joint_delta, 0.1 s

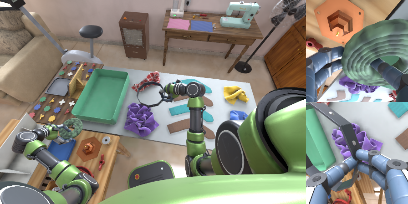R joints 16 -6 128 52 -84 127, 488 -203 1103, 30 23 -92, -60 -71 -37, 0, tips 0 -7 145, 12 7 146, -12 7 146. L joints 42 5 97 39 -79 146, 469 428 963, 3 -32 -95, 100 1 2, 37, tips 0 27 145, 12 -26 146, -12 -28 146. Torso joints 767. Base. Camera 99 -18 1757, 49 -14 -86, -28 -96 0

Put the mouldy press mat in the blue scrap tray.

R503498501506502497500t500523486i500482490m500483491 L571516413505567462485t500477492i500519494m500520493 B500500500
